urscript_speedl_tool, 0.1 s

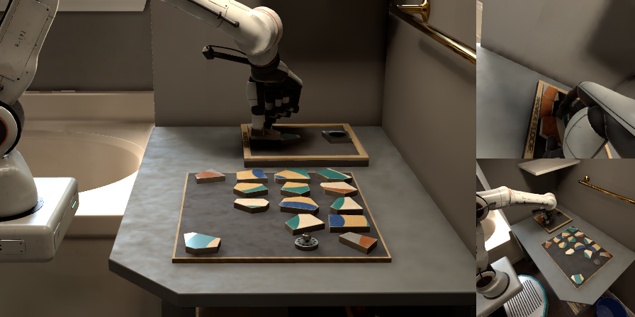R 62 490 1649, 0 100 0, 32 0 95, 26, tips 24 34 155, 24 99 157, 9 64 90, -14 61 80, -31 60 73. Base. Camera 535, 0 32 95, 100 0 0

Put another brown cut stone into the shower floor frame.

speedl(in_tool([0.000, 0.000, 0.000, 0.00, 0.00, 0.00]), a=5)
rq_move(234)
set_thumb([0.000, 0.000, 0.000])
set_index([0.000, 0.000, 0.000])
set_middle([0.000, 0.000, 0.000])
set_ring([0.000, 0.000, 0.000])
set_little([0.000, 0.000, 0.000])
set_base([0.000, 0.000, 0.00])
